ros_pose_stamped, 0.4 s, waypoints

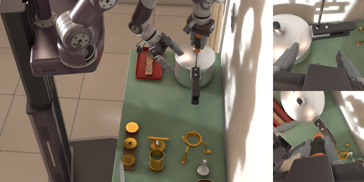R 514 -45 298, 0 0 -100, 82 -57 0, 30. L 435 -12 176, 65 -35 -67, -47 -88 -1, 93. Base. Camera 185 -1315 1534, 4 65 -76, 100 -9 -2
right_pose: {position: {x: 0.5139, y: -0.0449, z: 0.2982}, orientation: {x: -0.887, y: -0.462, z: 0.001, w: 0.000}}
right_gripper: {position: 0.0299}
left_pose: {position: {x: 0.4347, y: -0.0122, z: 0.1758}, orientation: {x: 0.887, y: -0.225, z: 0.392, w: 0.096}}
left_gripper: {position: 0.0928}
base: {forward: 0.0000, left: 0.0000, turn_left: 0.000}

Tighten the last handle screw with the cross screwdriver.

right_pose: {position: {x: 0.5154, y: -0.0453, z: 0.2983}, orientation: {x: -0.578, y: -0.816, z: 0.002, w: 0.001}}
right_gripper: {position: 0.0208}
left_pose: {position: {x: 0.4348, y: -0.0121, z: 0.1757}, orientation: {x: 0.887, y: -0.225, z: 0.392, w: 0.096}}
base: {forward: 0.0001, left: 0.0000, turn_left: 0.000}
